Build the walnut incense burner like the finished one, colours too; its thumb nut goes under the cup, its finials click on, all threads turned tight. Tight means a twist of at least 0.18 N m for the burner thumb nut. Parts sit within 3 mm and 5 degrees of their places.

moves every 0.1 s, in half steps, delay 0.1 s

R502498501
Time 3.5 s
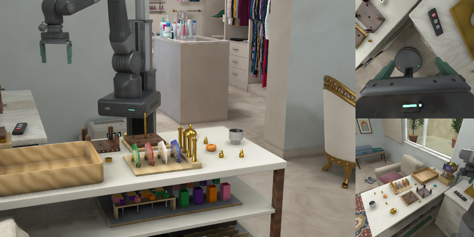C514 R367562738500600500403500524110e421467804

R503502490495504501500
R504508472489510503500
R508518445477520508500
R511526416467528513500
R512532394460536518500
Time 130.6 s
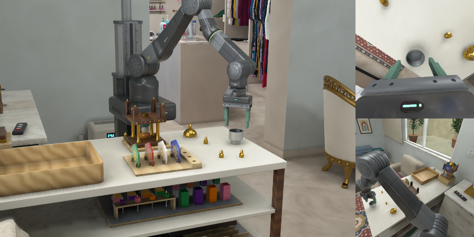C514 R558622693500600500409500542075e518500748

R496498500
hold
hold
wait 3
R499522502
R499544502
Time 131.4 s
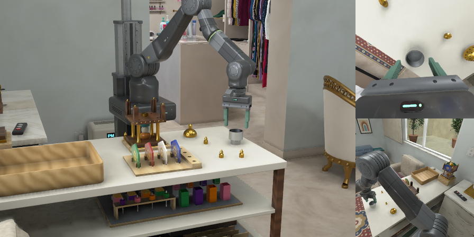C514 R557622693500600500409500542075e518499748

R497548501
R497534501
R497518501
hold
hold
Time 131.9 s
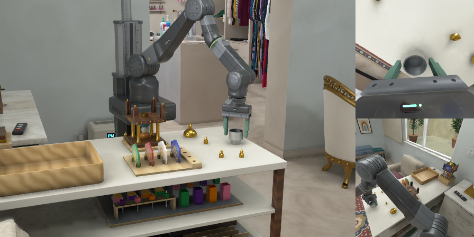C514 R557632693500600500409500542075e521505745

R497498501498500499460
R497498501500500500460
R499498502500500500460
R499498502500500500460
R499498502500500500460
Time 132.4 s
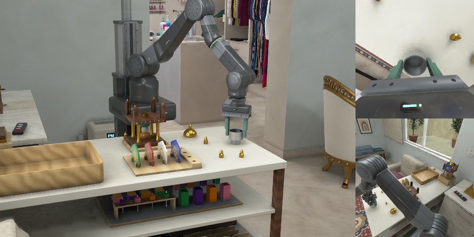C514 R557632693500600500409500542055e521505745

R497498501500500500490
R497498501500500500490
R497498501500500500490
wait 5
R495480501
R486458501
R465434501
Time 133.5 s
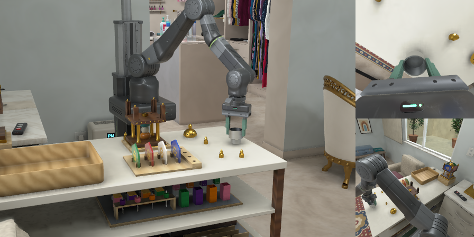C514 R557629693500600500409500542055e521504746

R441420499
R421412497
R407414498
R400420498500500500500
R395424498
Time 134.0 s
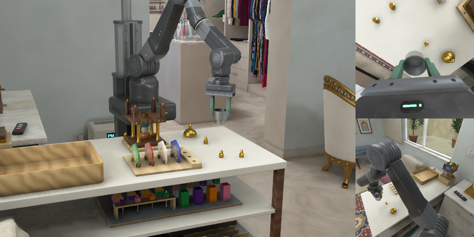C514 R538608693500600500409500542055e505488751

R392428496
R389432497
R386438497
R385444496
R380450496
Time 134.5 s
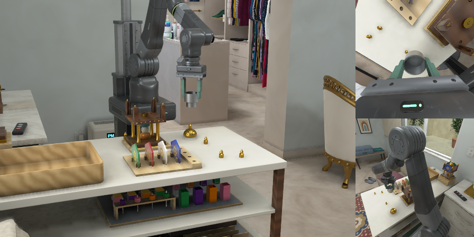C514 R508590692501600500409501542054e484475760

R377458497
R375470498
R376488496
R389518497
R410546497
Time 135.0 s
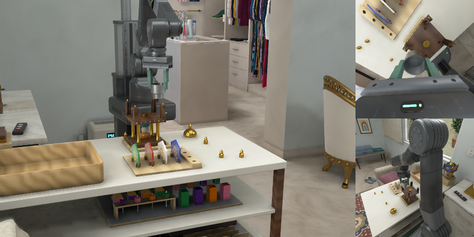C514 R475582690501600500409501542054e468470766

R444556498
R473550499
R493534501
R499518502
R501508503
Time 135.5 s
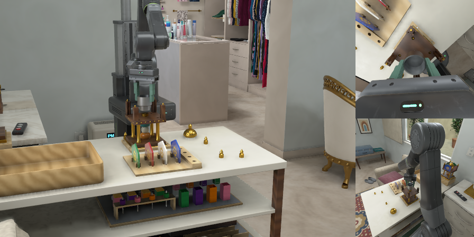C514 R465594690500600500409500541054e466473758

hold
hold
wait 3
R503498502
hold
R501498503
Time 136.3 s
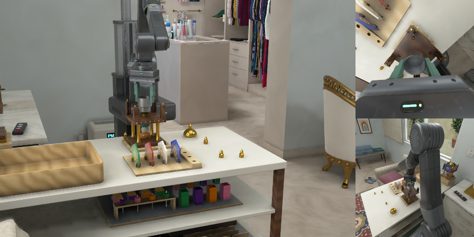C514 R465595690500600500409500542054e466473758

hold
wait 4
R499502502
R499508502
R499512502
R501512503
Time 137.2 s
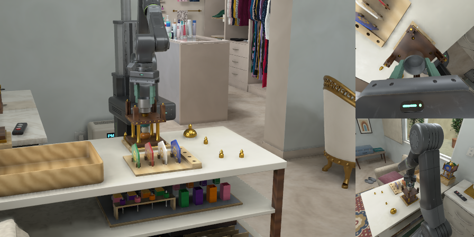C514 R465597690500600500409500542054e466473757

R501514503
R501516503
R499514502
R499508502
R499504502
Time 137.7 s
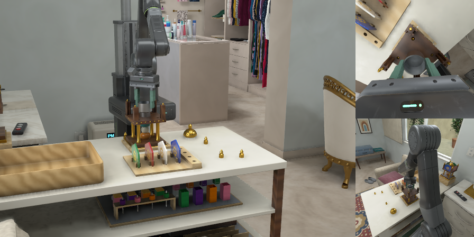C514 R465601690500600500409500542054e467475754

hold
hold
R501500503500500500514
hold
hold
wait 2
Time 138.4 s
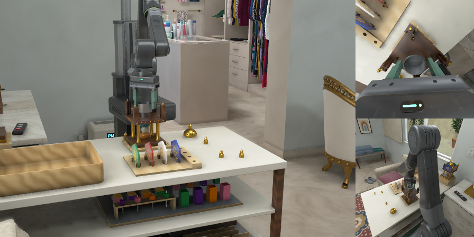C514 R465601690500600500409500542068e467475754

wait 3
R499478502
R504454505500498500463
R525434517500492500500
R552432534500484500500
R582454554500474500500
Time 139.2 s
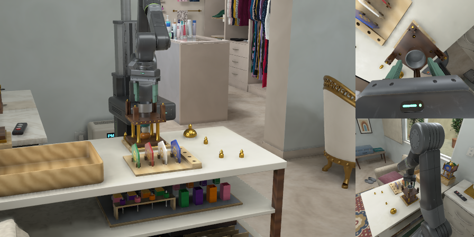C514 R467593691500600500408500539068e466472760

R604486568500466500500
R614516571500464500500
R610538570500464500500
R601560565500466500500
R591580559501470498500
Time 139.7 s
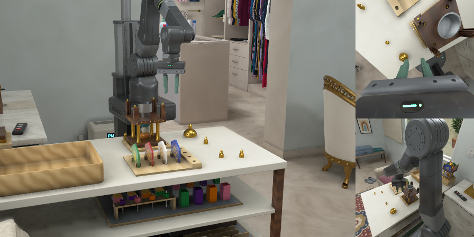C514 R494591708499600500401499510031e473469773

R571598545501476498500
R550606533501484498500
R529592519501490498500
R511570509
R502544504
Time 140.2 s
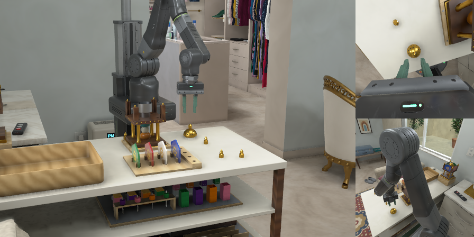C514 R511615719499600500400499491031e492477763

R499524502
hold
hold
hold
R499500502
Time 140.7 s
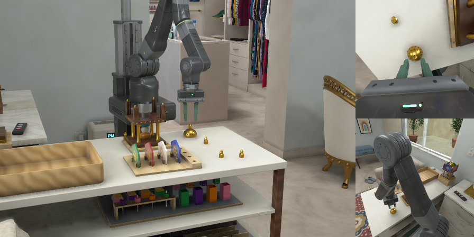C514 R512622719500600500400500490031e496480758

hold
R497500501
R497500501
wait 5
R499520502
R499538502
R499540502
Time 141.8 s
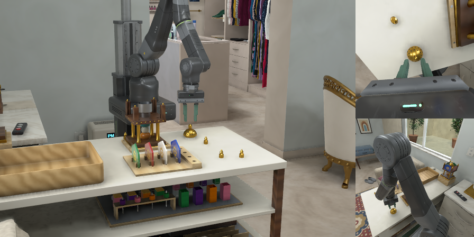C514 R511624719500600500400500490031e498482757

R497530501
R497516501498500499500
hold
hold
R499498502500500500468
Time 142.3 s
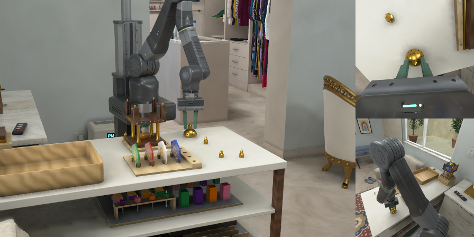C514 R511631719500600500400500490031e502486753

hold
hold
hold
hold
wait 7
R497476501
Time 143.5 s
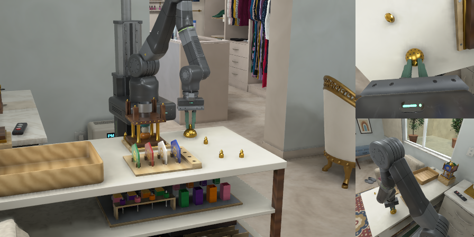C514 R511630719500600500400500490015e502486753

R496448500
R489414496
R481390489
R463378479
R448378470
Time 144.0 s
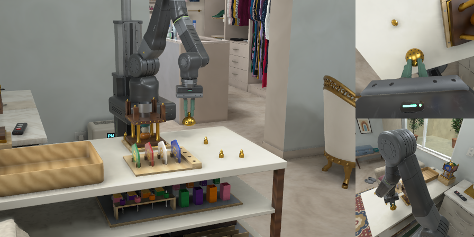C514 R509613718500600499400500490015e490476763

R433386460
R418400451
R405418441
R396434436
R393458432
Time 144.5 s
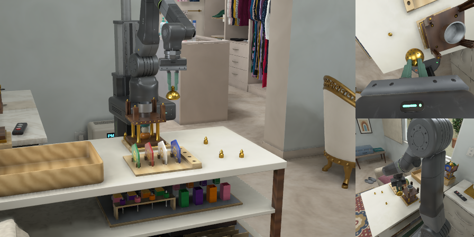C514 R490585706501600500400501490015e470468775

R395480433
R415504447
R440522464
R470526480
R490518494
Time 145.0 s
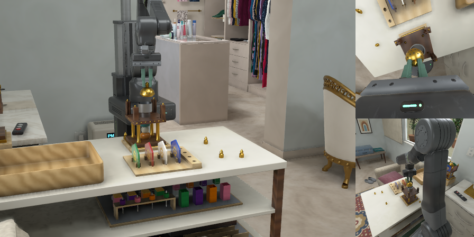C514 R466581691501600500400501490015e464469767

R497508501
R499502502
hold
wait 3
R502500504
hold
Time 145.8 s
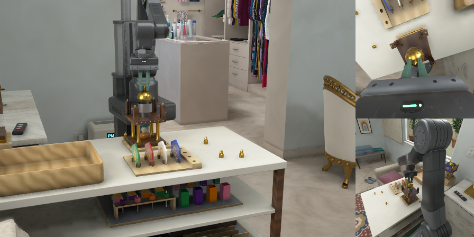C514 R464583690500600500400500490015e464470765

hold
R500498500
hold
R499500502
R501506503
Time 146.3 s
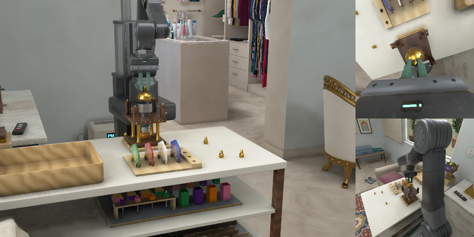C514 R465583690500600500400500490015e464470765

R501514503
R501516503
R499514502
R499512502
R501510503
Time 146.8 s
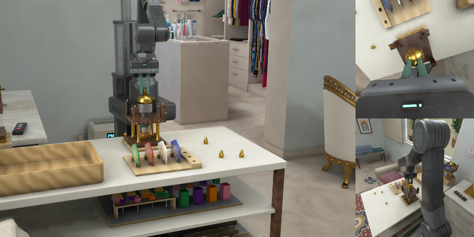C514 R465587690500600500400500490015e465471763

R501506503
hold
hold
R499500502500500500512
hold
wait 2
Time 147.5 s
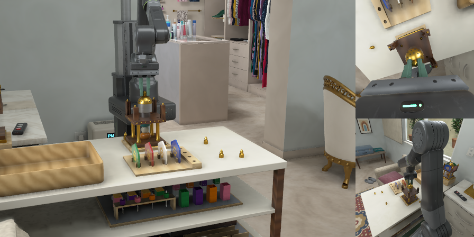C514 R465588690500600500400500490015e465471762

hold
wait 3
R502480501
R500460500500500500495
R502454492500498500500
R506462481
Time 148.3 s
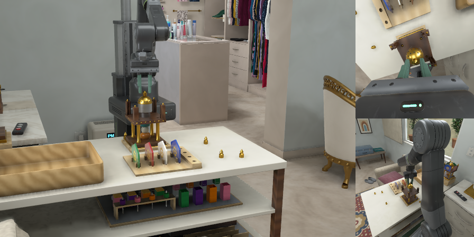C514 R465584690500600500400500490027e465470764

R513484468500496500500
R518506457500494500500
R520528440500492500500
R525542424500490500500
R533556410500488500500
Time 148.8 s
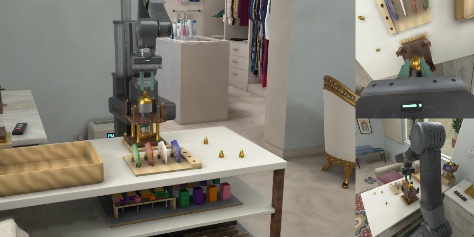C514 R468582680500600500401500485022e467473757

R535566402500486500500
R534574400498486499500
R533574401497488501500
R534572409497488501500
R531568417498490499500
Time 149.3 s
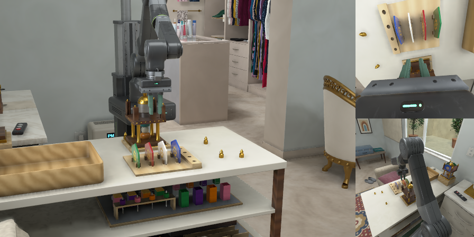C514 R478601653500600501404500474022e475491730

R523554435498494499500
R515538453498496499500
R510520474
R505510487
R503502495
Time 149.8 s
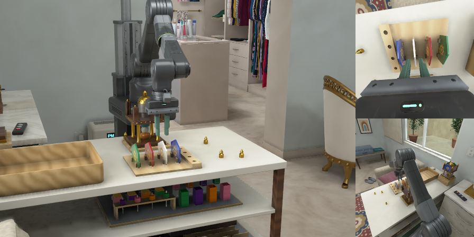C514 R483614637500600501405500468022e479507716

hold
hold
hold
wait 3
R498514503
R498528503
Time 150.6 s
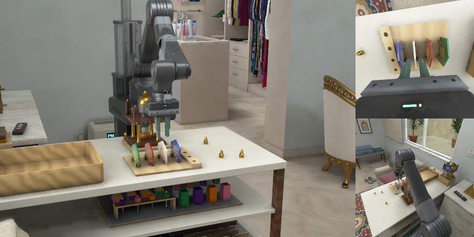C514 R484615636500600500405500468022e479508715

R499540502
R500544500
R501538503
R501522503
R501508503
